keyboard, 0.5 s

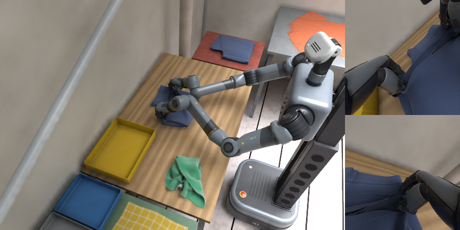R 1 1202 1260, -22 97 11, -54 -21 81, 26, tips 17 25 123, 25 68 125, 6 68 124, -14 68 121. L -57 1200 1047, -6 100 3, 86 7 -50, 0, tips 17 -38 123, 24 -55 124, 6 -54 125, -13 -48 121. Base. Camera 1234, 0 75 66, 100 0 0

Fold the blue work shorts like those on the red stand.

R> a14 w9 j1 L> f2
